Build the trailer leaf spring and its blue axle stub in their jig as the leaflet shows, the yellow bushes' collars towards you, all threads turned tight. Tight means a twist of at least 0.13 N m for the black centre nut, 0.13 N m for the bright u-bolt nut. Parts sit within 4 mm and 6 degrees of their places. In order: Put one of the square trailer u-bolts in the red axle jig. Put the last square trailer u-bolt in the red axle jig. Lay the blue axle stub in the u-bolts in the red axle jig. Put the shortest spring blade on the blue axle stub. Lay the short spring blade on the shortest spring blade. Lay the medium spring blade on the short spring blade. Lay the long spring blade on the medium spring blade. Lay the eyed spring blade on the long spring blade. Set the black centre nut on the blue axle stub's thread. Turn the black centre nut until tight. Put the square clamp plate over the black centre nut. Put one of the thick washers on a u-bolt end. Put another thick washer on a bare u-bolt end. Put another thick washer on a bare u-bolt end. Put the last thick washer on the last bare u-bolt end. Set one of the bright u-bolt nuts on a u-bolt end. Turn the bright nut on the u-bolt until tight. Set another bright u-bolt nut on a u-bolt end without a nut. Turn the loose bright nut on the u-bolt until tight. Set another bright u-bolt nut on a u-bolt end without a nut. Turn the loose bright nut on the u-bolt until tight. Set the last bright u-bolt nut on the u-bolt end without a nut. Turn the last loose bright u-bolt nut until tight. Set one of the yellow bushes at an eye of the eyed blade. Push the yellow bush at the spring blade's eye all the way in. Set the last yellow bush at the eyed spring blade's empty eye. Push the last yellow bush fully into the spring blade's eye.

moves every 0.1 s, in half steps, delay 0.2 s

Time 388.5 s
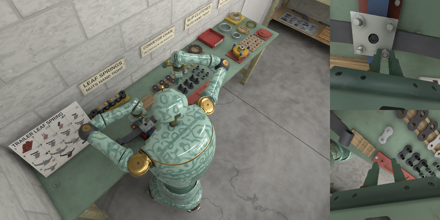C558 R520761465498600499489501599031e590726469 L460792400500600500411500454018e404728354

L502498500500620498500
L502498498500622498500
L502498498500622500500
L502498498500620500500
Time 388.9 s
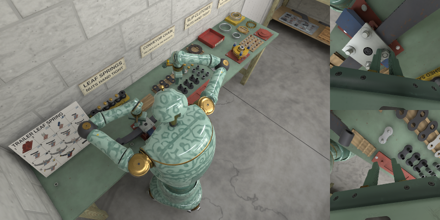C558 R520761465498600499489501599031e590726469 L460792400500600500408500538018e405722354

L502498498500620498500
L502498500500622498500
L500498500500622500500
L500498500500620500500
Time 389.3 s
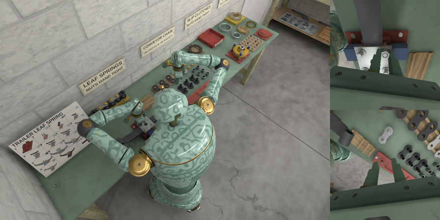C558 R520761465498600499489501599031e590726469 L460792400500600500470500595018e406718354

L500498500500620500500
L500498500500622500500
L502498500500622500500
L502498500502622500500
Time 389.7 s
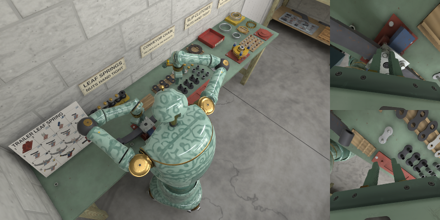C558 R520761465498600499489501599031e590726469 L460792400500600500554500584018e407714354

L502498500502620500500
L502498500500614500500
L502498500500574500500
L502498500500530500500
